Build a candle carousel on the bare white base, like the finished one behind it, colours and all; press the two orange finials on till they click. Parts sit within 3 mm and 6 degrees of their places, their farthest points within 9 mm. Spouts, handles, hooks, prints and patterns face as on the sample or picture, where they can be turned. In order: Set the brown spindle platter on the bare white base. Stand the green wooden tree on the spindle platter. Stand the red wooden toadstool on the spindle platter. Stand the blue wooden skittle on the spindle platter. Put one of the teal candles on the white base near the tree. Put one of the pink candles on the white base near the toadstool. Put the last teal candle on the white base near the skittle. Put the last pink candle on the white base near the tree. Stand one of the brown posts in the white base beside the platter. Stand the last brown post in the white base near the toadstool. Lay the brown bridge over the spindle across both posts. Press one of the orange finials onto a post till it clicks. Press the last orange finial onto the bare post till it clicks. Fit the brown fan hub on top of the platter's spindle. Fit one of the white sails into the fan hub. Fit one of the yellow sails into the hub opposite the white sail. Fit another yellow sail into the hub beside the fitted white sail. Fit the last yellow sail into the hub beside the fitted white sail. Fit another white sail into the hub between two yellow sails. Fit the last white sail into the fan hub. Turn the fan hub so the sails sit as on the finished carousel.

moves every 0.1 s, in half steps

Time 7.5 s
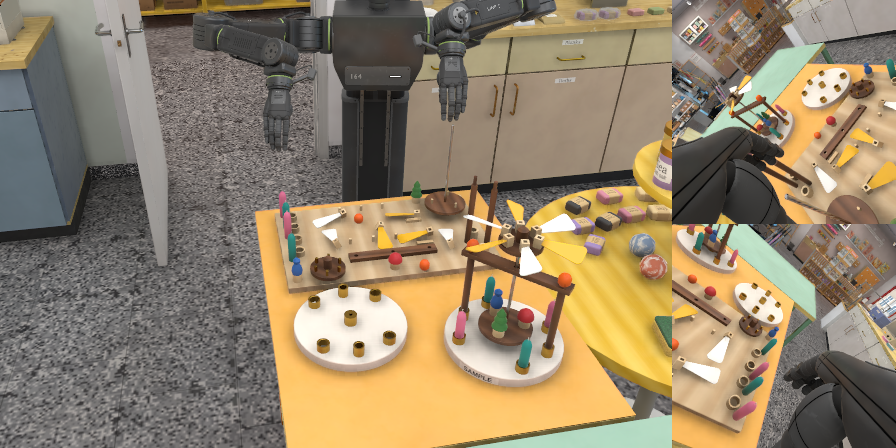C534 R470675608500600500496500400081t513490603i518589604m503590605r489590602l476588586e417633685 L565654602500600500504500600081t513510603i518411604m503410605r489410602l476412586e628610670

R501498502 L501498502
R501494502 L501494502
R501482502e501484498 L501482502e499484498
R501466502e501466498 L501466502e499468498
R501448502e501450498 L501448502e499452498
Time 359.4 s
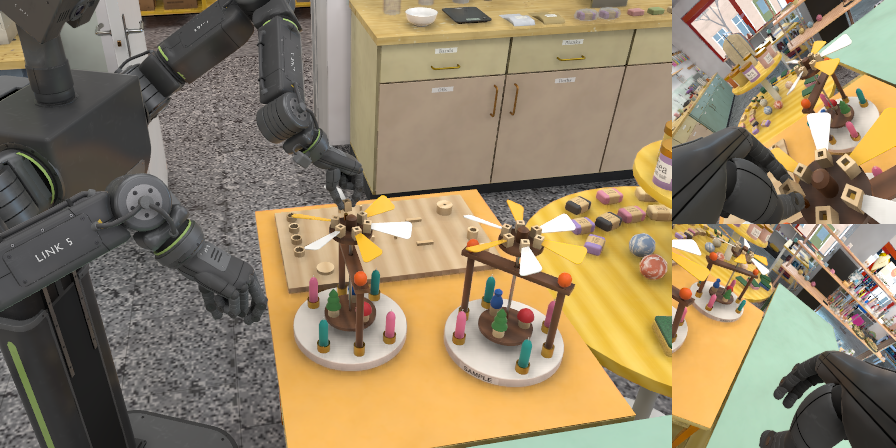C534 R467644412500600500600500491030t512518604i520561605m506560605r492534555l482533550e382613371 L506655499506600494405504469002t514471604i513450605m505462553r492464547l481465542e467580563

hold
hold
L497502503499502504500
L497504503496506507500
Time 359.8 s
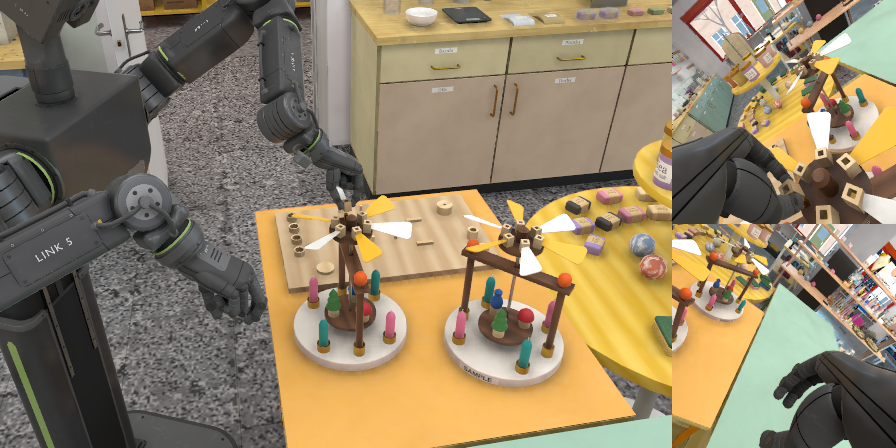C534 R467644412500600500600500491030t512518604i520561605m506560605r492534555l482533550e382613371 L506656500505600494405503470002t514471604i513450605m505462553r492464547l481465542e467580563

L497506503495508509500
L496506505495508509500
L496506505
L499506504
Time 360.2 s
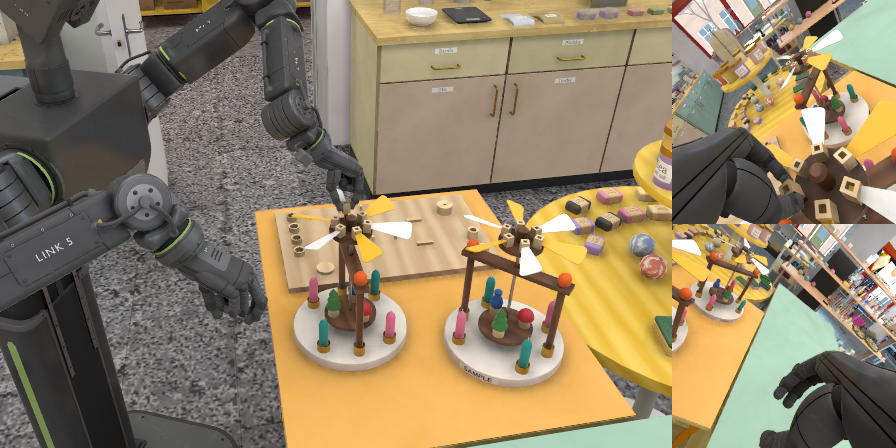C534 R467644412500600500600500491030t512518604i520561605m506560605r492534555l482533550e382613371 L505657500500600492404498473002t514471604i513450605m505462553r492464547l481465542e467582566

L499506504
hold
L499504504
L499504504
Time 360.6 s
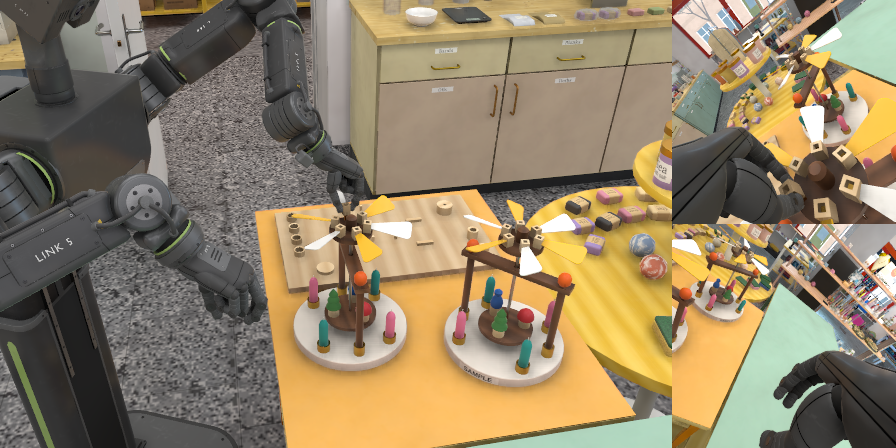C534 R467644412500600500600500491030t512518604i520561605m506560605r492534555l482533550e382613371 L506658500500600492404497474002t514471604i513450605m505462553r492464547l481465542e468582566

L499506504
L498508501
L498506501
hold
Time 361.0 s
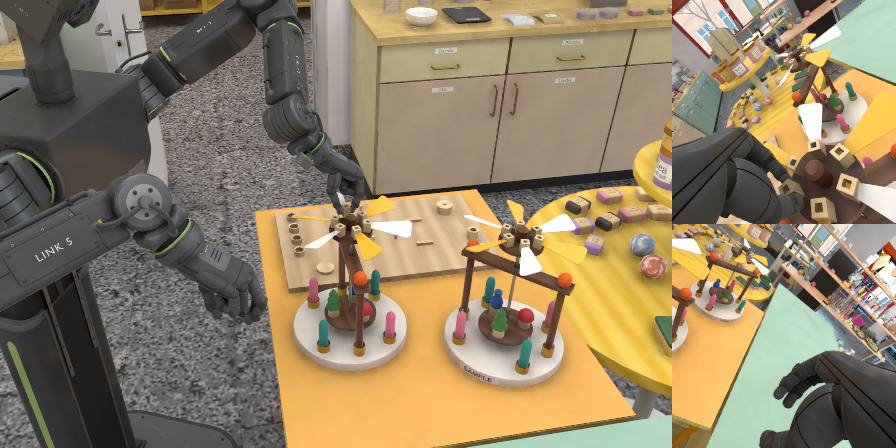C534 R467644412500600500600500491030t512518604i520561605m506560605r492534555l482533550e382613371 L506659500500600492404498474002t514471604i513450605m505462553r492464547l481465542e468583566

hold
Lt500484494i503517493
hold
hold
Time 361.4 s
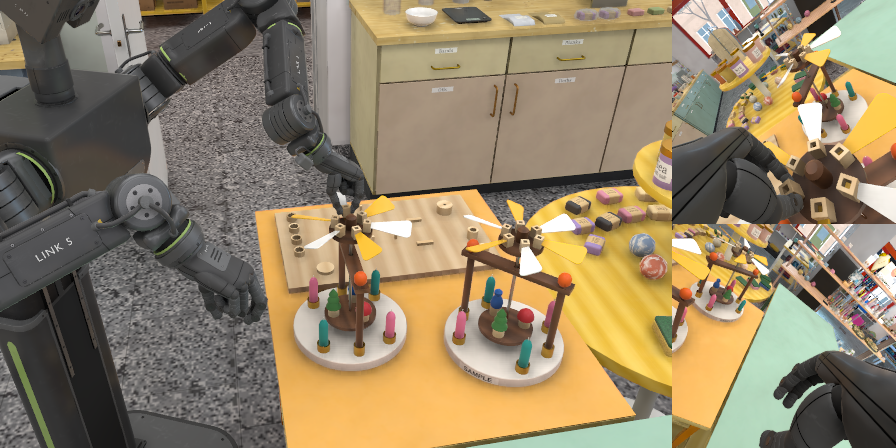C534 R467644412500600500600500491030t512518604i520561605m506560605r492534555l482533550e382613371 L505659500500600492404498474002t513471604i514450605m505462553r492464547l481465542e468583566

L497502503496500499500
L497504503492498498500t501486495i502516494
L497508503496498499500
L498510501500500500500i501515494
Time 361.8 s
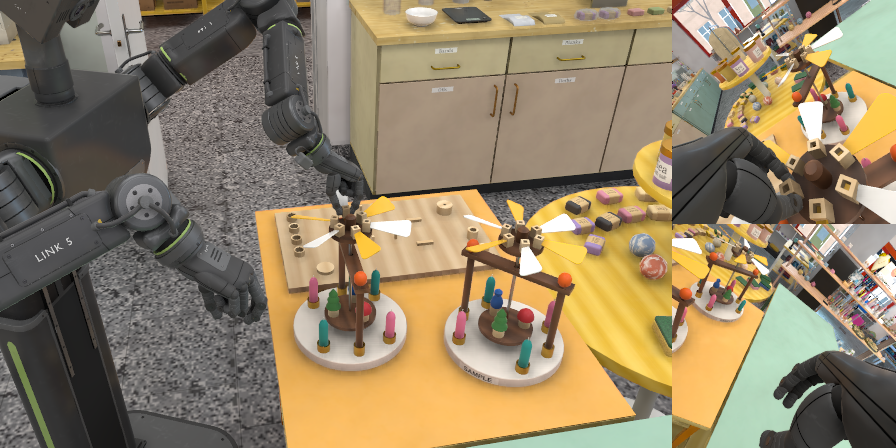C534 R467644412500600500600500491030t512518604i520561605m506560605r492534555l482533550e382613371 L505659500500599489404498473002t513471604i515450606m505462553r492464547l481465542e468583567

L499514502504500501500t501487495
L499516502
L499516502
L498514501
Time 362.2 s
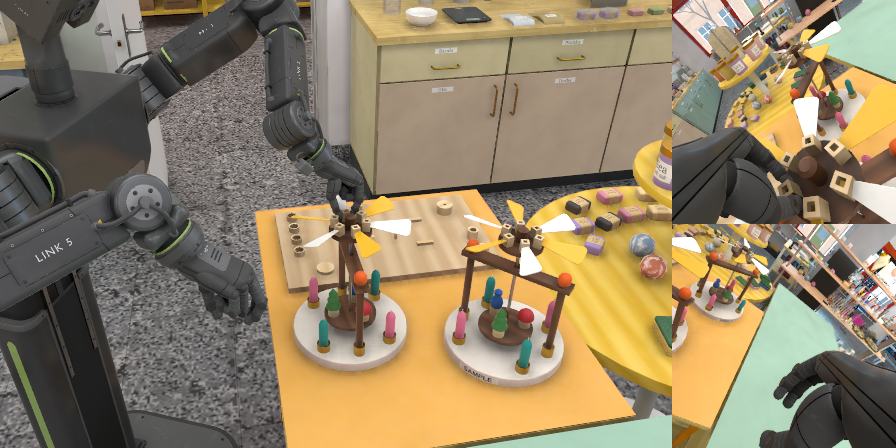C534 R467644412500600500600500491030t512518604i520561605m506560605r492534555l482533550e382613371 L505662500500600491404498473002t512471604i513450605m505462553r492464547l481465542e469584565

hold
L497506503
L499500502
L499496502
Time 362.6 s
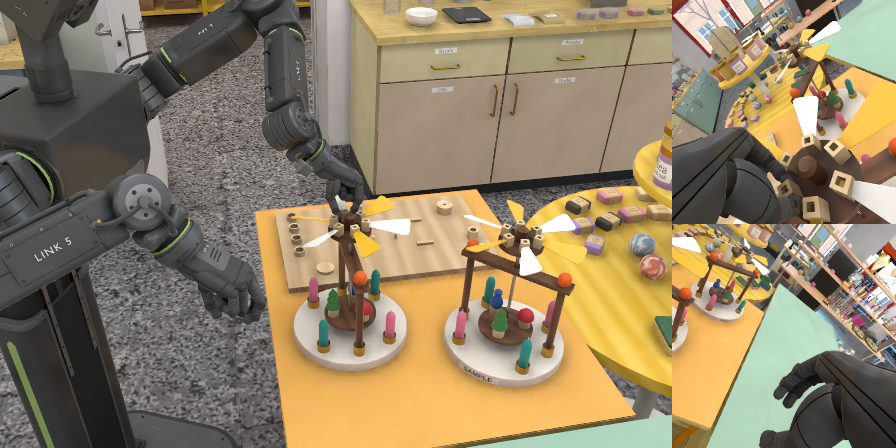C534 R466644412500600500600500491030t512518604i520561605m506560605r492534555l482533550e382613371 L505662500500600491404498473003t512471604i513450605m505462553r492464547l481465542e469584565

hold
Lt502486496i502513495
hold
hold
hold
